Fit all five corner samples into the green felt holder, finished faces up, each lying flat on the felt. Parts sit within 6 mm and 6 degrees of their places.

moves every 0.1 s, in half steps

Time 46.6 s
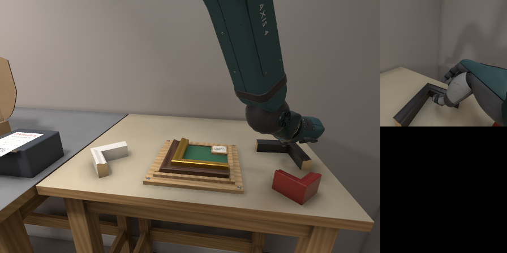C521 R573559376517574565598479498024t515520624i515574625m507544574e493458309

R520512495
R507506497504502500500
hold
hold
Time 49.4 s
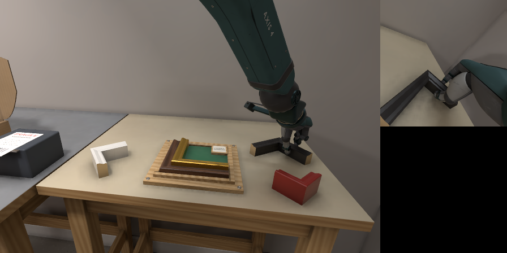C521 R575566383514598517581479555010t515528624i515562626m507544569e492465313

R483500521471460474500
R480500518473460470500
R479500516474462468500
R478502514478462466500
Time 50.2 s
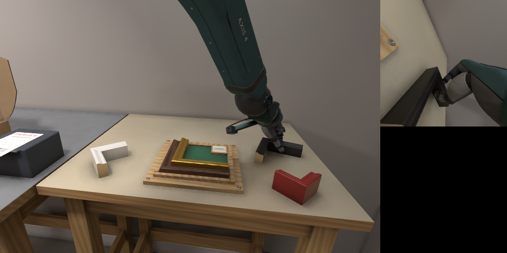C521 R569566388551586501534479592010t515528624i515562626m507544569e488464318

R488502503494486476500t500503499i501497499m500500499
R494502501497492488500t500501500i500499500
Rt500499500i500501500m500500501
Rt500497500i500503500m500500501
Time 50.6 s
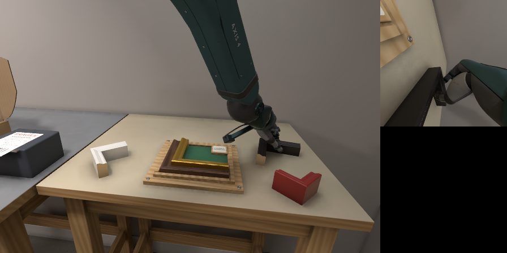C521 R567567388562578502523479595011t515528624i515563626m507544569e487464318

R500500500500500500500t500495500i500505500
Rt500492500i500510500m500500502
Rt500496500i500507500m500499503
Rm499499503
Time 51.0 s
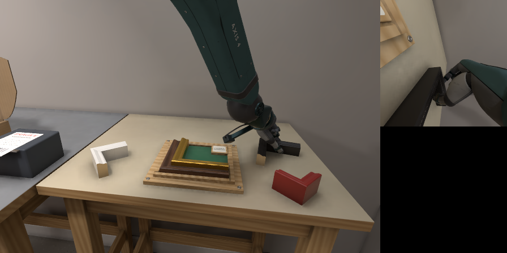C521 R567567388562578502523479595022t515521624i515572626m507544571e487464318

Rm499500503
hold
Rm500500501
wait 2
R499488498505504506500t500498500i500502499
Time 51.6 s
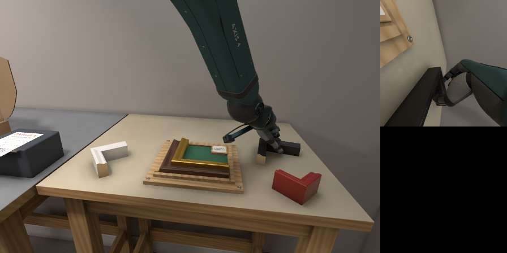C521 R567566388562578502523479595022t515521624i516573626m506543574e487464318

R497474499508510514500
R494466496513516525500
R493466494518524531500
R492470493523530538500
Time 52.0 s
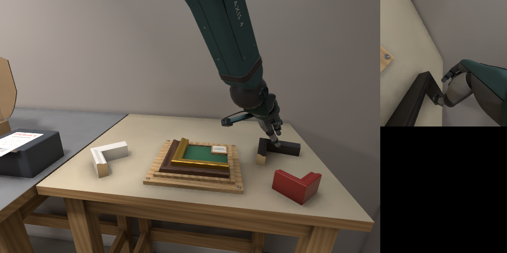C521 R565560388547588504540474588025t515520624i516575625m506543574e487457317

R492476493523534542500
R491482491524538544500
R491486491526540543500
R489492490526540543500
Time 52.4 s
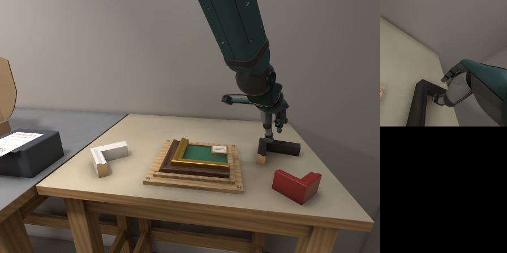C521 R562557386521597513569476568025t515520624i516575625m506543574e486452315

R490494492523540542500
R490496492523542542500
R489498490522544540500
R490500487522544540500
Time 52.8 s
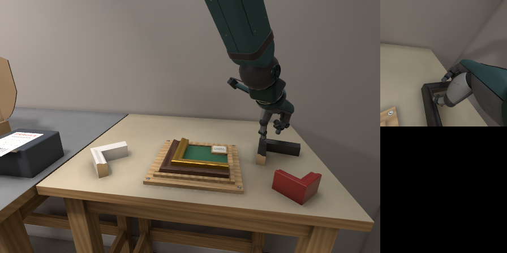C521 R559557385498596527591490540025t515520624i516575625m506543574e486450314

R490500487522546539500
R489500490522546539500
R489500490519546537500
R489502490517540532500
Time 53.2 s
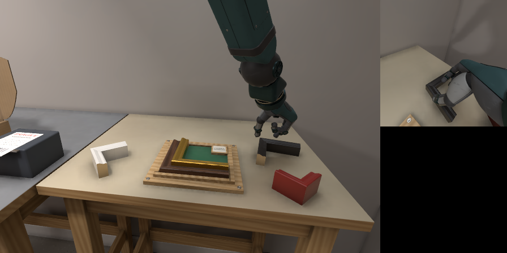C521 R556556384486589543599510512025t515520624i516575625m506543574e486448313

R491502491513534525500
R492502493508526518500
R496500495506518513500
hold
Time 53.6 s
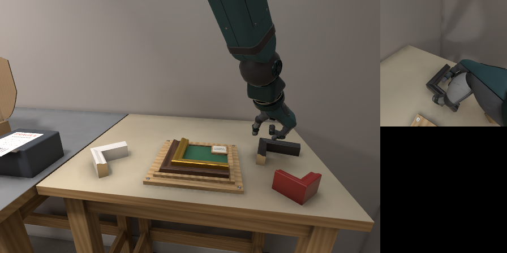C521 R554557383483583553597524493025t515520624i516575625m506543574e486447312

R500500500501502502500
R500500500
hold
R500500500500500500500
R500506500
R500516500
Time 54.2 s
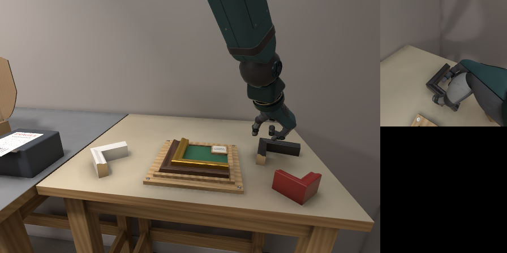C521 R554557382483583553597525493025t515520624i516575625m506543574e486447312

R500524500
R500526500
R500526500
R500522500t500505500i499496500
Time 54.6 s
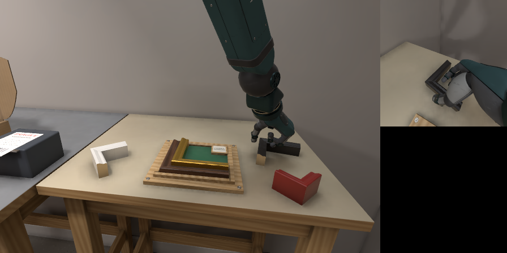C521 R554563383483583553597525493024t515520624i515575625m506543574e487451313

R499520498
R500514500
R500506500t500504500i500497500
Ri500497500
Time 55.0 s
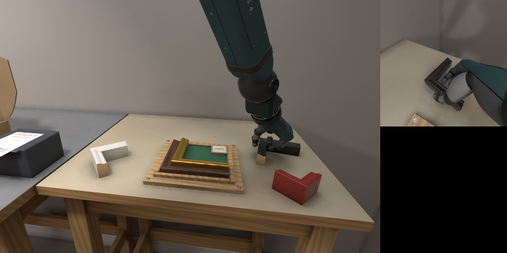C521 R554565383483583553597525493017t515526624i515571625m506543574e488453314

Rt500503500i500496500
R500500500t500503500
Rt500504500i500496500
Rt500504500
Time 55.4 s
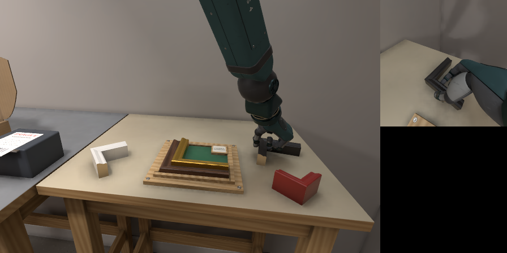C521 R554565383483583553597525493011t515529624i515567625m506543574e488453314

Rt500504500i500496500
Rt500501500i500499500
Rt500503499i501497499m500500498
Rm500500497
Rt500505499i500495499m500500497
Rm500500497
